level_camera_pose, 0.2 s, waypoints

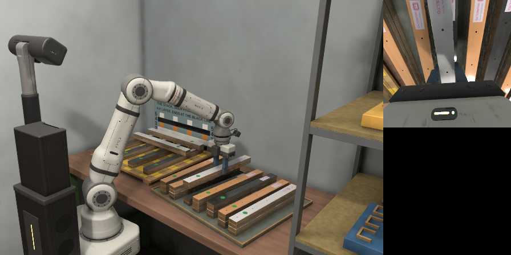R 133 597 1326, -1 100 -1, 70 0 -72, 34. Base. Camera 694, 1 30 95, 100 -2 0
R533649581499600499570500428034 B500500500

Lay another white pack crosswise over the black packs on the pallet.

R517642595500600499588500452000
